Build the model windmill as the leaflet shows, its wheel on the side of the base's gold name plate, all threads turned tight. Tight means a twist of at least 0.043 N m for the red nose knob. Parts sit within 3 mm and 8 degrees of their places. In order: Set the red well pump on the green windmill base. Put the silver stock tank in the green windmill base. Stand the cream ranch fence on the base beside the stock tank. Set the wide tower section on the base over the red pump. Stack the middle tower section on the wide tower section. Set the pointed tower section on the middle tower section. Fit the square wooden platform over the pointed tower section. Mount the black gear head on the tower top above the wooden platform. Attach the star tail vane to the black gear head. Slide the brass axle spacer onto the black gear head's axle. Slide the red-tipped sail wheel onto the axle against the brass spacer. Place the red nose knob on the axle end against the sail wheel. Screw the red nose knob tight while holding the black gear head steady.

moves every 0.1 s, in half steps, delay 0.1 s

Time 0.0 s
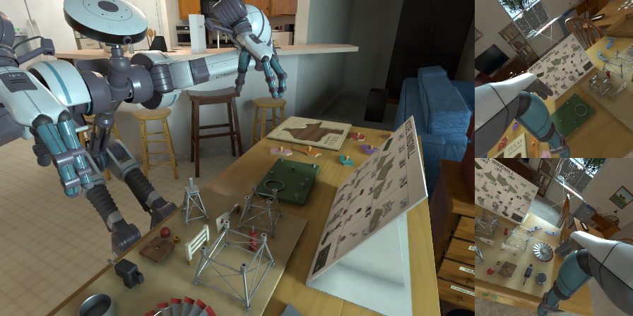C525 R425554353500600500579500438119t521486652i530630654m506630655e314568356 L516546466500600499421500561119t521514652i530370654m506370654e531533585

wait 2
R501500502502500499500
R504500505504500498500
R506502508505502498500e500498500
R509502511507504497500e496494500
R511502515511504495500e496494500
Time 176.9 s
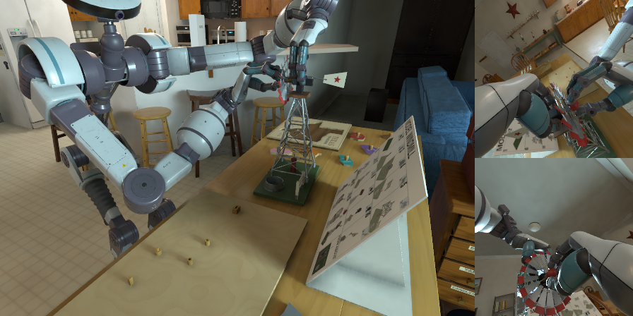C525 R533541473591500458476418449014t521536653i534573655m508569654e431610423 L548537466498600493543507590021t521464653i530423655m506422655e529529588

R501500502t501506499m501500500
Lt503484496i499511497
hold
Rt501504499i499497499
R500500500496500502500t500501500i500499500e500492491
R500500500495500502500t500499500i500501500m499500500e500490485
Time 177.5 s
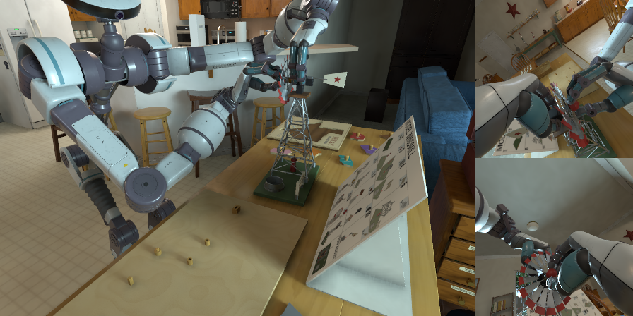C525 R533541473590500457475418448015t520536653i534573655m509570654e431610424 L548537466498600493543507590021t521464653i530424655m506422655e529529588

R502498499493500503500m500501500
R502500499491500504500t500499500i500501500
R500500500485500506500t500499500i500501500m500502500
R500500500476500510500t500496500i500504500m500504500
R500500500462500519500t501494500i500509500m500512500e487466440
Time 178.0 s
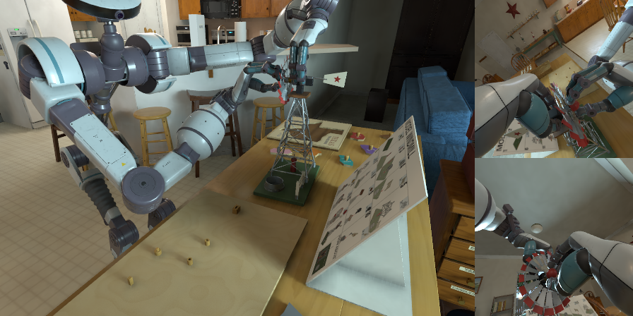C525 R533541473590500457479413455019t520534653i534575655m509571654e431608419 L548537466498600493543507590021t521464653i530424655m506422655e529529588

R501500502446498526500t501493500i500510500m500518499
R500500500425498537500t501497500m500514500e474418387
R500500500410500544500m500505500e470388371
R499498498405498546500t500502500m500499501e469362374
R498500501405498546500t500503500m500497500e470342387
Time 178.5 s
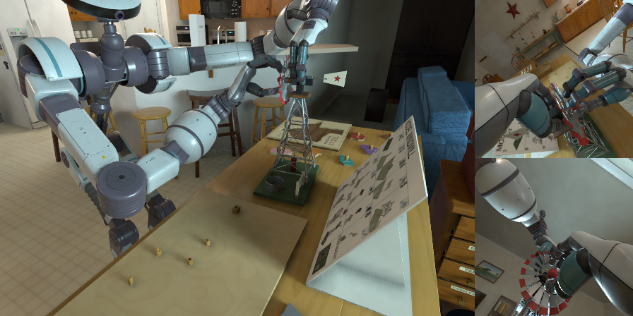C525 R533541474590500456505401510039t521527653i534585655m509589654e426590396 L548537466498600493543507590021t522464653i530423655m506422654e529529589

R498502501407498547500e468362411
R500500500411498546500e466404438
R500500500415498546500e473426457
R500500500416498543500e487416471
R499498503416498543500e500400480
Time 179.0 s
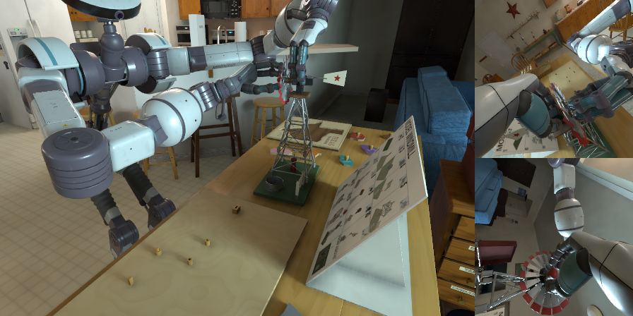C525 R533541473590499456538450578035t521530653i534585655m509586654e419561376 L548537466498600493543507590021t522464653i530423655m506422654e529529589

R499500503415498546500e513392494
R501498502415500546500e526392510
R500500500414500544500e534408522
R501500502413500545500e551434541
R501500502412502547500e560432552
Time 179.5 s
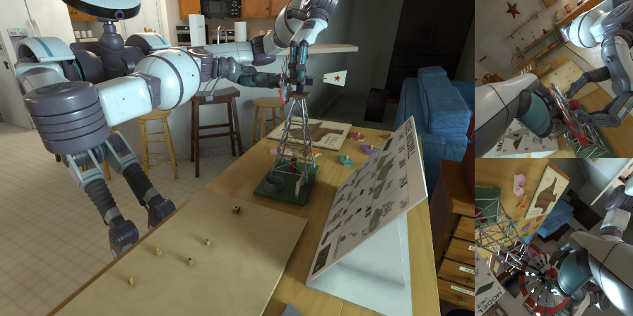C525 R533541473590498457541535584035t521530653i534585655m509586654e423536376 L548537466498600493543507590021t522464653i530423655m506422654e529529589

R501504502410502548500e563396569
R501500502407502547500
R499502503411504546500
R500498500426506537500
R502500499450504526500
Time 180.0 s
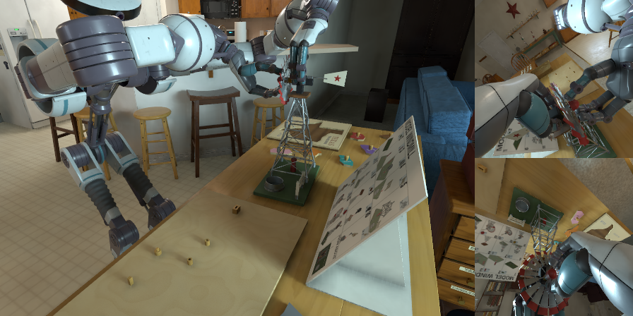C525 R533541474591499459512596525035t521530653i534585655m509586654e437508393 L548537466498600493543507590021t522464653i529423655m506423654e529529588

R501500497475504513500
L499500498502500499500
hold
L500500500
Ri500499500
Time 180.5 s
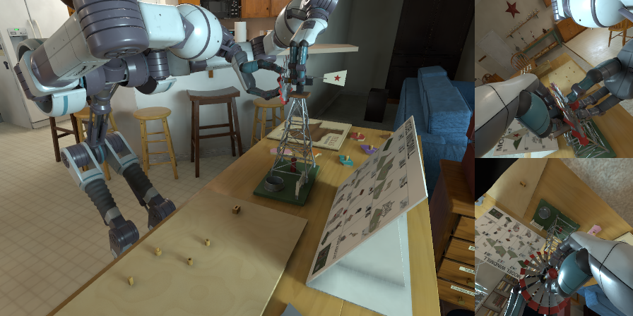C525 R533541473590500457501600501035t521530653i534585655m509586654e440499402 L548537466498600494543507590021t522464653i529423655m506423654e529529588

Rt500504500i500495500m500497500
Rt500505500i500494500m500495500 Lt503483495m500504499
R500502500502500499500t500505500i500494500
R500502500504500498500t500505500i500494500m500495500
R500500500504500498500t500501500i500494500m500495500
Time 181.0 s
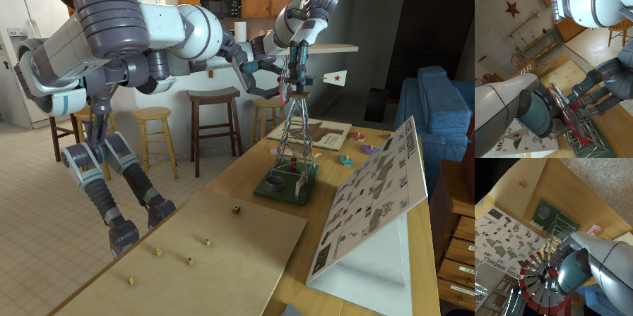C525 R533541474590500457501600502026t521534653i534580655m509582654e440499402 L548537466498600494543506590021t522464653i529423655m506422655e529529588

R500500500504500498500t500499500i500494500m500495500
R500502500505500498500t500499500i500494500m500495500
R502500499507500497500i500499499m500495500
R502500499513500494500m500495500
R500500500520500491500m500495500
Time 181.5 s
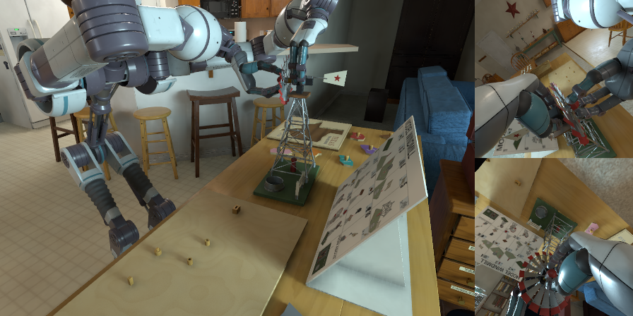C525 R533541474590500457503600507020t521533654i534573655m509574654e440501400 L548537466498600494543507590021t522464653i529423655m506422655e529529588

R500500500534500483500m500495500
R501498502550498476500t500503499i499501500m500499500
R500498500567498468500t501507499i499499500m500499499
R499498498581498460500t501510498i499497499m500499498e456632430
R498500496589500454500t502511498i499495499m500497498e443620429
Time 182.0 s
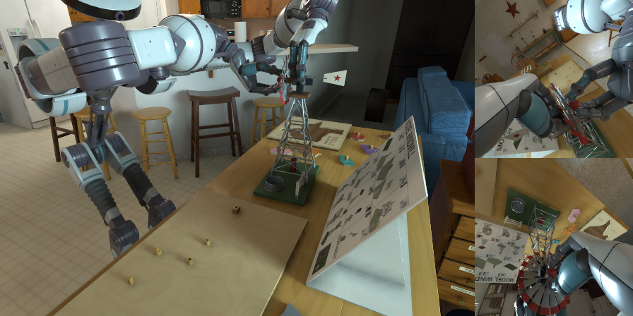C525 R533541474590501457520588543017t521535653i534575654m509570655e435517389 L548537466498600494543507590021t523464653i529423655m506422655e529529588

R499500498591500454500e439586440
R500502500591498454500t502510498i499494499e441570450
R500502500589496454500e448578462
R500504500587496455500e458598475
R500504500586496456500e473606494
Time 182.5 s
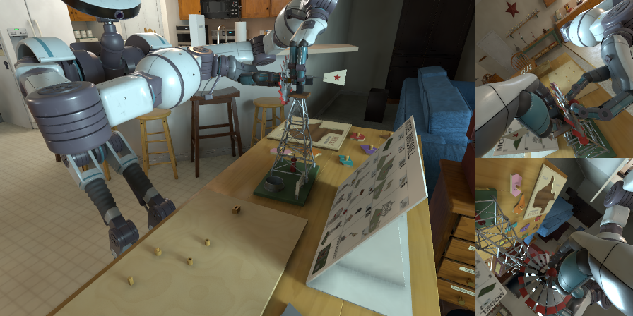C525 R533540474590501455544515589014t520537653i533574655m509569653e422540375 L548537466498600494543507590021t522464653i529423655m506422655e529529588

R500504500586498456500e486608508
R500504500586498456500e498598520
R501504502587500455500e516576532 Lt502484496i500512496
R501504502588500453500e532566547
R502502504592500451500e538600571
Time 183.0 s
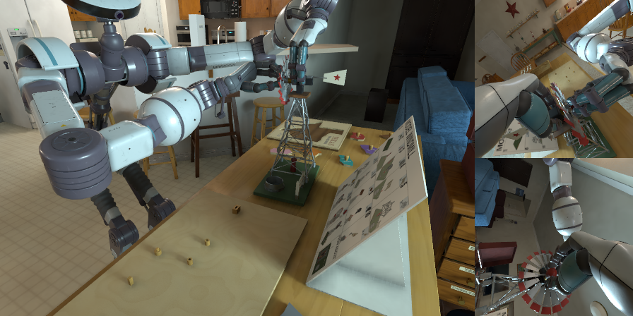C525 R533540473590502457533433566014t520537653i533574655m509569653e420564378 L548537466498600494543506590021t522464653i530423655m506422655e529529588

R502502504595500452500e535638596
R501502502595502452500e533646616
R500502500580504458500e529614612
R501502502561504469500
R499502503535504480500
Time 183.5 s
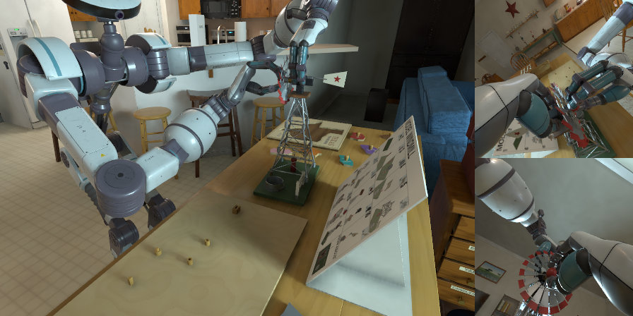C525 R533541473591501458497400492014t520537653i533574655m509569653e428594401 L548537466498600494543506590021t521464653i530424655m506422655e529529588

hold
R500500500503502497500
Re504494498
R501500502500500500500
hold
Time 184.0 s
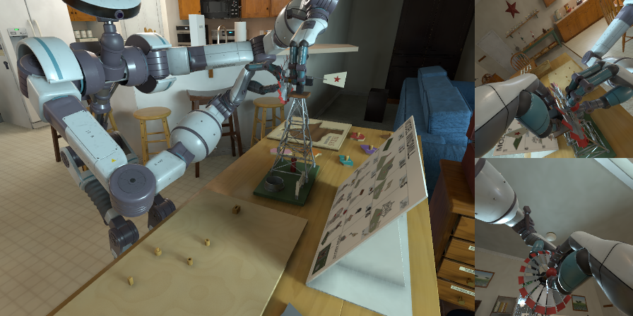C525 R533541473590500457489404476014t520537653i533574655m509569654e429600408 L548537466498600494543506590021t521464653i530424655m506422655e529529588

hold
hold
R500500500496500502500t501505499i500497499m500499500
R500500500495500502500t500499500i500499500m500499500
R500500500493500503500i500501500m500501500
R500498500491500504500t500499500
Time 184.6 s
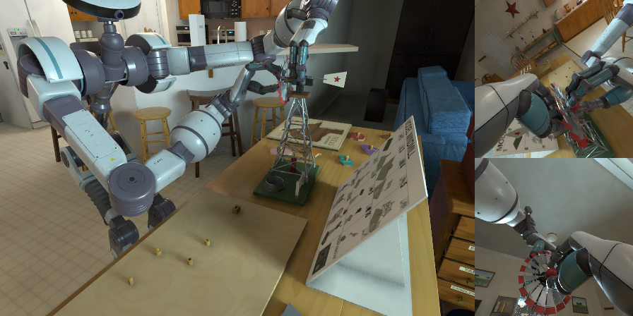C525 R533541473590500457490403479015t520537653i534575655m509570654e429599407 L548537466498600494543506590021t521464653i530424655m506422655e529529588

R501500502487500506500t500499500i500501500m500502500 Lt504483495i499510496
R501500502481500511500t500499500i500501500m500502500
R500500500464500518500t500495500i499506500m500506500e488454448
R498500501448498525500t501493500i499510499m500515500
R498498501428498534500i500509499m500518500e477396407
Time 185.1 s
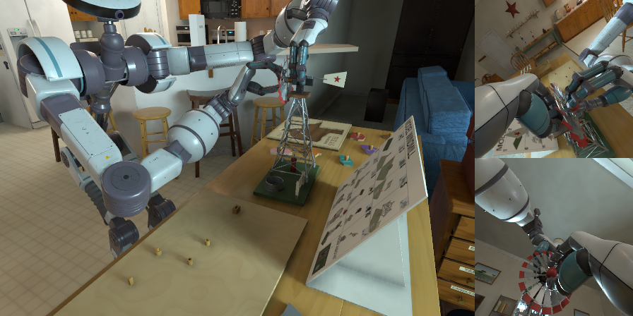C525 R533541473590500457498400496020t520534653i534578655m509573654e428593400 L548537466498600494543506590021t521464653i529424654m506422655e529529588

R500500500414500542500t501497500m500512501e475360398
R500500500408500545500t501501500i501501500m500503501e471356408
R500500500409498546500m500498501e465396435
R498500501413498547500m500497500e466428452
R498498501414498544500e478426466 L500500500
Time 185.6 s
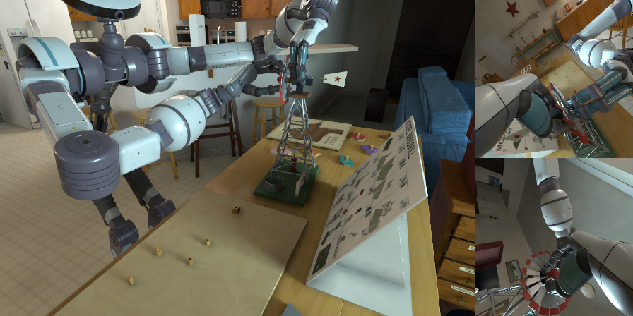C525 R534541473590499456531430565036t521530653i534586654m509588655e421564379 L548537466498600494543506590021t523464653i529423654m506422655e529529588

R499498503416498543500e494406476
R499498503416498543500e505392487
R499500503417498545500e519390505
R500500500415500546500e529400516
R500500500413502545500e543416534
